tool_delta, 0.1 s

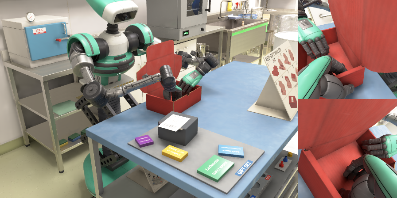R 81 557 1210, 1 100 -1, 29 0 96, 27, tips 14 25 125, 21 67 125, 4 67 125, -12 67 122, -27 70 109. L 156 541 1377, -37 86 35, 70 1 71, 5, tips 15 -37 125, 21 -56 125, 4 -56 124, -12 -55 122, -27 -56 109. Base. Camera 1424, -1 39 92, 100 3 0

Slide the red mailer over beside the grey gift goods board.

R501501509499501500497t500503500i499501500m500500500l500499500 L499500501500502500495t502483494i499509496m500503499r500501499 B497492500
